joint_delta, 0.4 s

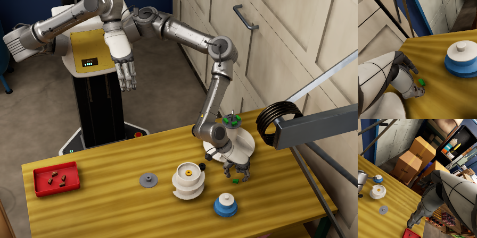R joints 118 39 -58 67 -101 103 -127, 614 12 528, 0 0 -100, 100 0 0, 104, tips 9 -10 133, 25 112 135, 7 113 135, -11 113 131. L joints 84 55 -106 84 60 -68 116, 773 380 36, 0 0 -100, -58 -81 0, 28, tips 14 -20 134, 16 -81 135, 7 -47 80, -11 -44 71. Torso joints 629. Base. Camera 1824 -237 1544, -67 24 -70, 33 95 1

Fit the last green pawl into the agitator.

L486493500494492503511490t501494500i500508500m500500500r500500499 B500500500
